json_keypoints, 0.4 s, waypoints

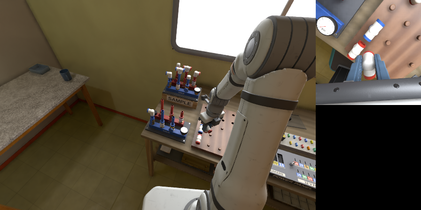R 467 -66 110, -1 0 -100, 47 -88 0, 23. Base. Camera 4 156 743, 69 5 -72, 8 -100 0
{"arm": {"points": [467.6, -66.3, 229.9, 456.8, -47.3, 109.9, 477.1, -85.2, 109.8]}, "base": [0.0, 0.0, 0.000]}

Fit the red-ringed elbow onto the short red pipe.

{"arm": {"points": [528.3, 7.0, 266.4, 519.3, 13.1, 146.5, 535.7, 1.3, 146.4]}, "base": [0.1, 0.0, -0.001]}
